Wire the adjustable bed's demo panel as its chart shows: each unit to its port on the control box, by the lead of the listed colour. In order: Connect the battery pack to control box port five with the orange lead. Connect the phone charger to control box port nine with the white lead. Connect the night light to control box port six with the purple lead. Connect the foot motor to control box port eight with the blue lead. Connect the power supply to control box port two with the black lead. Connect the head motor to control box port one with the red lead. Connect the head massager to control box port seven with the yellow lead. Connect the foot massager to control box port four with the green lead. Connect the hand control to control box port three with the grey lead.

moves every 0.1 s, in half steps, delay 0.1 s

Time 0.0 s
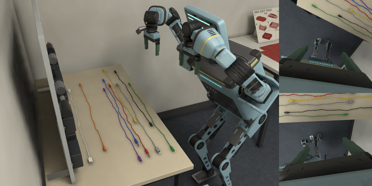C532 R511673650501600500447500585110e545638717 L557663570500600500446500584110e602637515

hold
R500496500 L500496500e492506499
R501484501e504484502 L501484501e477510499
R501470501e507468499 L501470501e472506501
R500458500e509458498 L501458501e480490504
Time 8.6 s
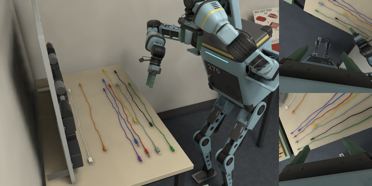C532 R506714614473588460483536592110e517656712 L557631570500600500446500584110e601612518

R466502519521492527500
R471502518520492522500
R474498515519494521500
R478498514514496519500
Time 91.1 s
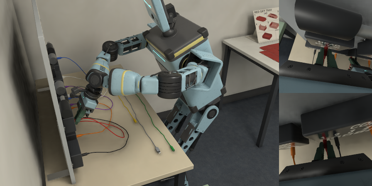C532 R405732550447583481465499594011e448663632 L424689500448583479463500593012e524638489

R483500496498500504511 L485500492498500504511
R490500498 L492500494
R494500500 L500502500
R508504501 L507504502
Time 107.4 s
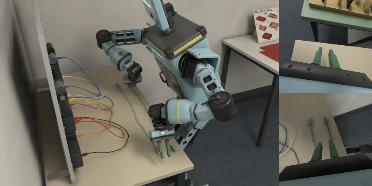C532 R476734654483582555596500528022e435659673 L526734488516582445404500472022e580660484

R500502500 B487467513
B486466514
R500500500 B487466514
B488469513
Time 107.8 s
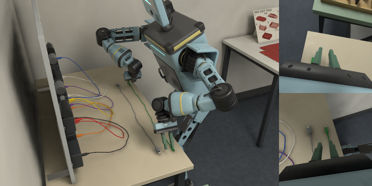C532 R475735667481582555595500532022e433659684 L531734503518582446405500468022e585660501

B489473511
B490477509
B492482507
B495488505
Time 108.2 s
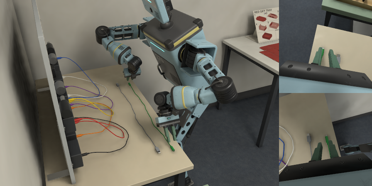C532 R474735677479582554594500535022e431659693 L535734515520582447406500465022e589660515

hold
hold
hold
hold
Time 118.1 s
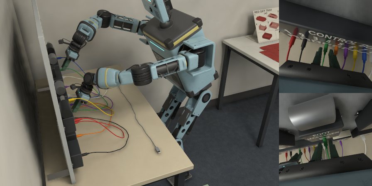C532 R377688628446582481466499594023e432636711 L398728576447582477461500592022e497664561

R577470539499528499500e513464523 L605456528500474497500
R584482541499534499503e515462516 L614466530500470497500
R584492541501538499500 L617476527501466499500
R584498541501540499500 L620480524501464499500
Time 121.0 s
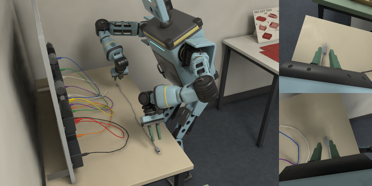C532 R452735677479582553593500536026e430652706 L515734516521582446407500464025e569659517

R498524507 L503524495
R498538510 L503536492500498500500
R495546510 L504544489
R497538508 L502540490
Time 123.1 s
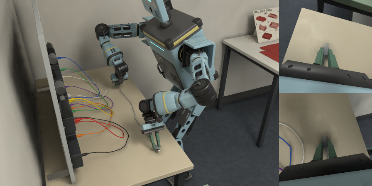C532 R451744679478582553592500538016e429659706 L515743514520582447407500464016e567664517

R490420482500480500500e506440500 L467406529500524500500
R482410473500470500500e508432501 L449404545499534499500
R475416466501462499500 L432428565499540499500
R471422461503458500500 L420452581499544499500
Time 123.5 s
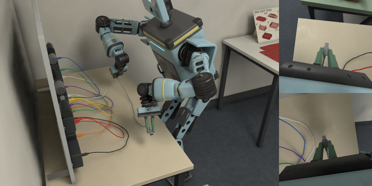C532 R448727674469582548584500555016e430646707 L506723522509582443401500484016e567655517

R466428455501458501500 L414470590500544500500
R465434448500456500500 L413482595501542499500e404480524
R464438444500456500500 L414488600501540499500e400484532
R462442442499458501500 L414488600501540501500e403486541
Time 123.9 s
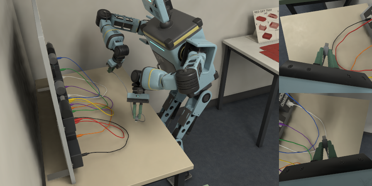C532 R441711663455582535561499579016e433635707 L488717542491582443401501517016e548651520

R463444440499458501500 L413490598501540501500
R464444438500456500500 L412490597500540500500
R466442437501456501500 L406492593500542500500
R464442438499456501500 L400498583501544501500
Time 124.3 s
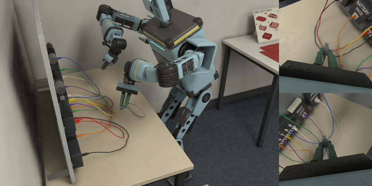C532 R433698650446582519533499594016e435628707 L468715563474582449411501546016e527649530

R464442438499456501500 L387508560501548501500
R464444438499456501500 L379520532501548501500
R464448438500458500500 L375530506501544501500e470516524
R460452439500458500500e505490506 L377536488500542503500e473520521
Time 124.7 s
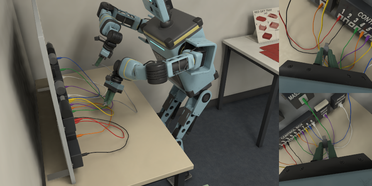C532 R425686636443582500500500600016e437624709 L443718575459582461432500573016e515650539

R451466442500458503500e501498504 L386536483500540503500
R445480444500462503500e496508498 L393536482500536503500
R446500454500472500500 L408536483499526501500
R450510464500480500500 L420532482499520501500
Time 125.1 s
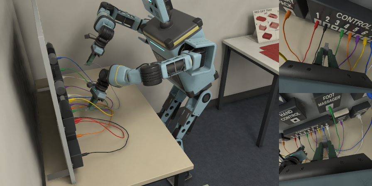C532 R414680624445582484472499596016e437624709 L419726572449582474455500589016e508656545

R456512475499488501500 L434524483501514501500
R464512484499494501500 L453516483501508501500
R475508490 L470510487
R486506493500498500500 L481506490
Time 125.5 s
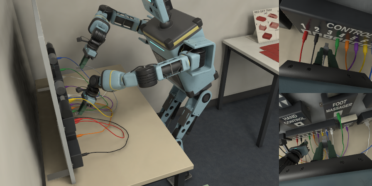C532 R405683619446582479464500593016e435628707 L406731569447582479463500593016e503662552

R495502497 L492502494
hold
hold
hold
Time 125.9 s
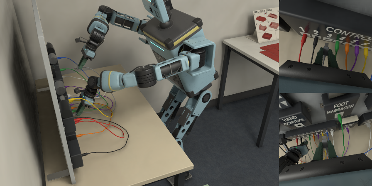C532 R404683618446582479463500593016e435629707 L404731569447582479463500593016e502663554

hold
hold
hold
L497500500
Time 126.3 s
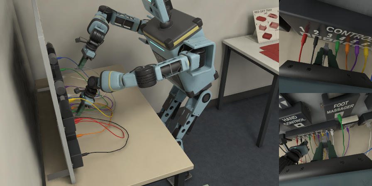C532 R404683618446582479463500593016e435629707 L404731569447582479463500593016e502663554

L493500498
L490502495
L490500495
L489500496499500501500
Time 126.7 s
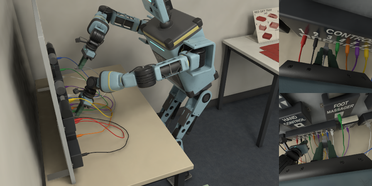C532 R404683618446582479463500593016e435629707 L403731568447582479463500593016e501664555

L490500495
L490500495
L489500496
L489500496
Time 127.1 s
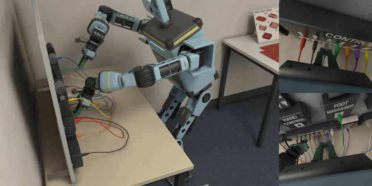C532 R404683618446582479463500593016e435629707 L400731567446582479463500593016e500664556

L489500494
L486500493
L486500493
L485500492
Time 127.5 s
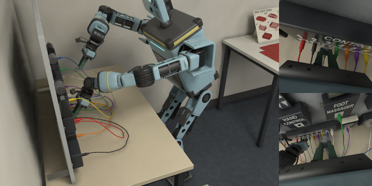C532 R404683618446582479463500593016e435629707 L399731567447582479463500593016e499665558

L482500492
L479502489
L481500490
L479500489
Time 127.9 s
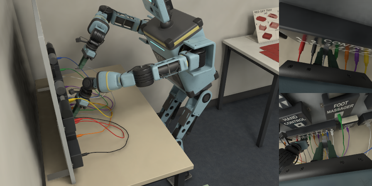C532 R404683618446582479463500593016e435629706 L398731566448583479463500593016e498666560

hold
hold
L485500492500500506511
L490500495
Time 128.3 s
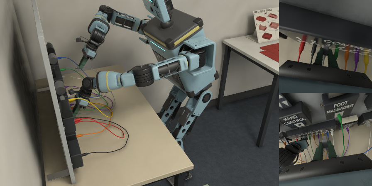C532 R405683618446582479463500593016e435629706 L398731566448583479463501593016e498666560

L496500498
L508504503499500501500
L508500503
R500500500 L508496503
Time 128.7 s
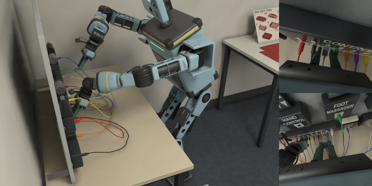C532 R404683618446582479463500593016e435629707 L398731566447582478463500593027e499665559

L519488507
L535472512
L561456521
R501498499 L585450529501500499500
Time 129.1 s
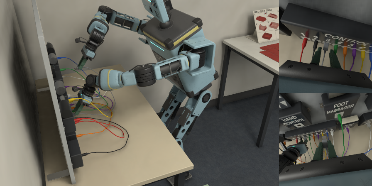C532 R403683618446582479463500593016e435629707 L404727568446581478463500593027e501662555

R502502487 L601456533
R503506473 L610466537
R503512452 L614474535
R504514435 L616478531
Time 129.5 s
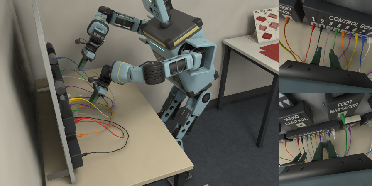C532 R404684614446582479464500593016e435629704 L426718576446581479463500593027e512652542

R503514431 L618480513500502497500e556470458
R500512436 L617480490
R494510442 L606482463
R489512445 L589490443
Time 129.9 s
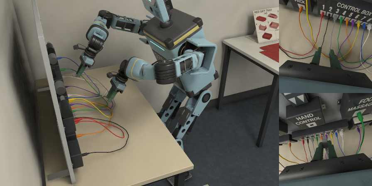C532 R404687600447582479464500593016e437632689 L451713577446582479464500593027e525646532

R485508452 L563492447
R481508463 L538496464
R479506473 L517498483
R479506479 L503500495
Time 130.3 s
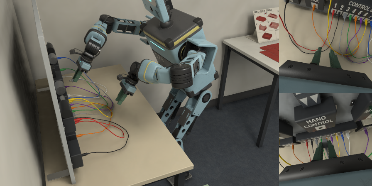C532 R401689590447582479463499593016e440636679 L463711567446582479464500593027e542646523

R484504485
R489502491
R496500496
hold
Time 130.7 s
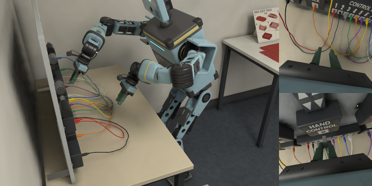C532 R397690587446582479463500593016e441638675 L463711567447582479464500593027e542646523

hold
R497500500
R493500498
R492500497
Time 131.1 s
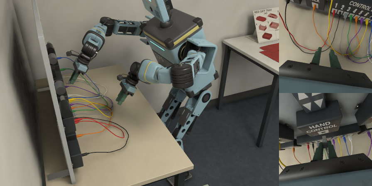C532 R397690587446582479463500593016e441638674 L463711567447582479464500593027e542646523

R490500495
R489500496
R489500496503500500500
R490500495
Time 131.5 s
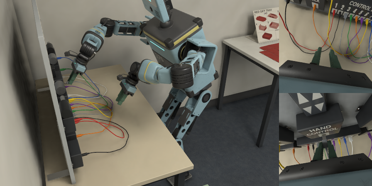C532 R395690586446582479463499593016e442639673 L463711567447582479464500593027e542646523

R490500495
R489500496
R488498495499500501500
R488498495
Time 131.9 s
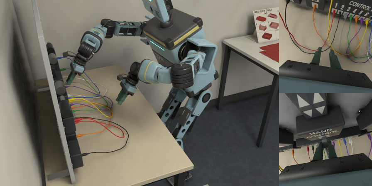C532 R393690586447582480463498593016e442640671 L464711567447582479464500593027e542646523

R485498495
R483498493
R481498493
R479500492
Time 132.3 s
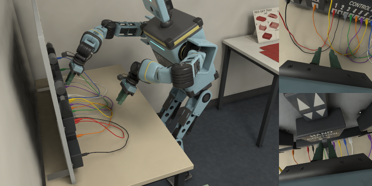C532 R392690585448583481464498593016e443641669 L464711567447582479464500593027e542646523

R476500491
R479500492
L497502497
hold
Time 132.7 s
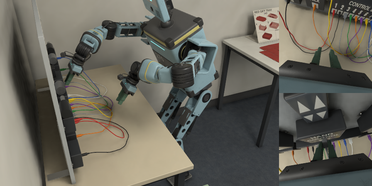C532 R391690585448583481464498593016e444642668 L464711567446582479464500593027e542646523

hold
hold
R485500495497500505511
R490500495
R500502497
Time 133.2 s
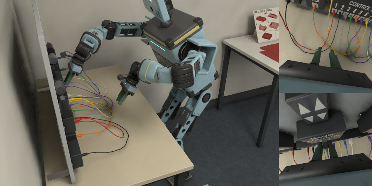C532 R390690584447582481464498593026e444642668 L464711567447582479464500593027e543646523

R511500501
R510496505
R507496505 L501498501
R514490507 L500490497
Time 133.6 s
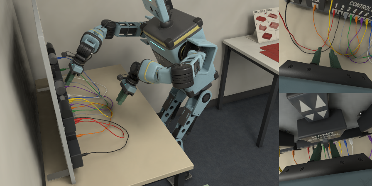C532 R392690585446582480464498593027e443641669 L464711567447582479464500593027e542646523

R528478513499500499503 L500476494500500500507
R551464527 L503458492
R571458538499500499507 L506444492500500500508
R581466543e494450553 L505438490e523466501
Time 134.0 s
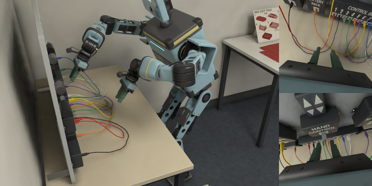C532 R400684589446582479464500593036e441636675 L464704565447582479464500593039e545644523

R585480548500500500506 L504438489500500500505e524468500
R588490551 L504438489e523472501
R589492549501500499505 L504438489500500500504e523472501
R585496548 L504440489
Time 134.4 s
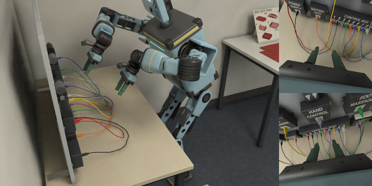C532 R419679599446581479463500593048e440626686 L465690563446582480464500593048e550637523

R577500544 L504446489
R558500532 L503460492
R537500521 L500476494
R516500510 L500490497
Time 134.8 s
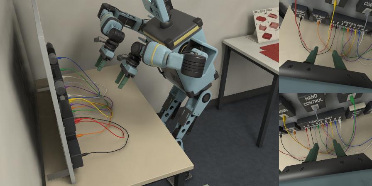C532 R433679608446581479463500593048e441622692 L466680561446582480464500593048e554633523

hold
hold
hold
R501502499
hold
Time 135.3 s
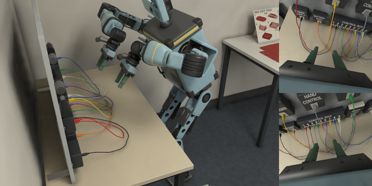C532 R434679608446582479464500593048e441621693 L466679561446582479464500593048e554633523

R500500500
hold
hold
hold
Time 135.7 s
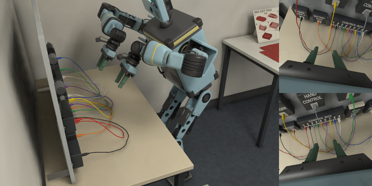C532 R434679608446582479463500593048e441621692 L466679561447582479464500593048e554633523

hold
hold
hold
hold
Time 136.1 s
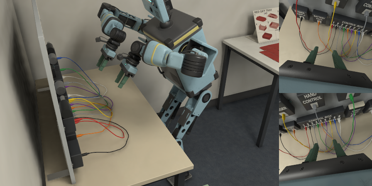C532 R434679608446582479463500593048e441621692 L466679561447582479464500593048e554633523

done
